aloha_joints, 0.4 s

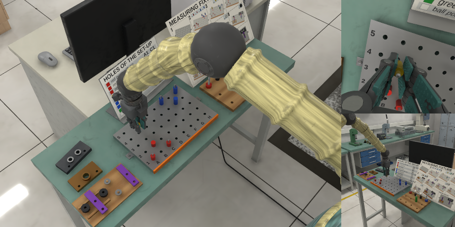R joints 116 -14 0 77 10 -39 -1, 868 -61 76, 0 -1 -100, 10 -99 1, 13. Torso joints 767. Camera 136 357 1212, 48 -38 -79, -64 -77 -3
[2.032, -0.253, -0.007, 1.343, 0.170, -0.682, -0.009, 0.12, 0.767]

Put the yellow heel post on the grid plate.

[2.024, -0.237, 0.013, 1.340, 0.134, -0.672, 0.013, 0.00, 0.766]
